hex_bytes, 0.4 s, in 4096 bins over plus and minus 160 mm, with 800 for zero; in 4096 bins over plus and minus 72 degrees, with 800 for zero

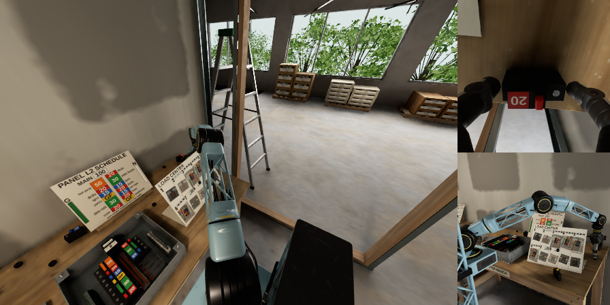R -265 792 1015, -6 100 3, -91 -7 41, 84, tips 0 -55 176, 30 125 157, 0 53 178, -30 125 157. Base. Camera 836, 0 56 83, 100 0 0

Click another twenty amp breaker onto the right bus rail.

8008008008008008009EF80085D7FB8007EC8148007827F58007F480F800800800
